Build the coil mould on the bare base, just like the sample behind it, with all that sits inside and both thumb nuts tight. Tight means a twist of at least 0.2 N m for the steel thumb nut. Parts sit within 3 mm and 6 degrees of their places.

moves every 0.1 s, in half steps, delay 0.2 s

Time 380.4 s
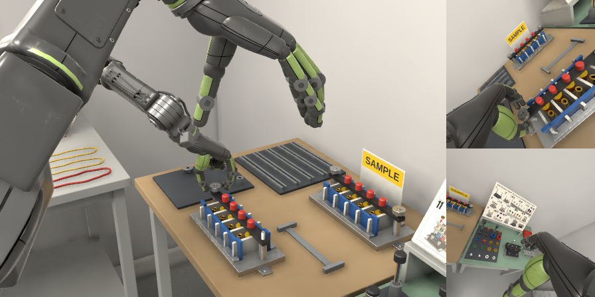C525 R503556381499600500599501510096t515488623i521606624m504606625r487607622l472604602e453546318 L486656521500600500409500459033t515477624i524429625m507429625r490460566l479461559e407587559

L497500498501394503500e601506462
L497498498501392503500
L498496499501402503500
L497498498501444503500
L497500498501482503500
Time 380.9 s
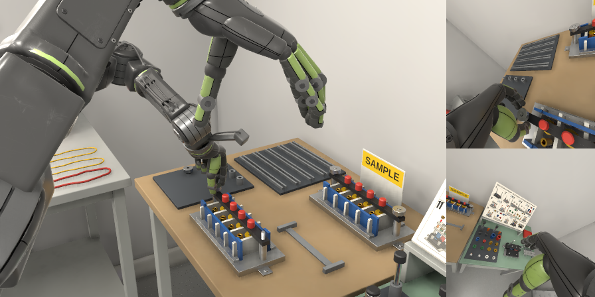C525 R503556381499600500599501510096t515488623i521606624m504606625r487607622l472604602e453546318 L487656521501600500486500401033t515477624i524429625m507429625r490460566l479461559e433589551

hold
L498498499t500496501i500505500m500505500
L498498499500500500500
Lt500496500i500505500m500505500
Lt500494500i500505500m500505500
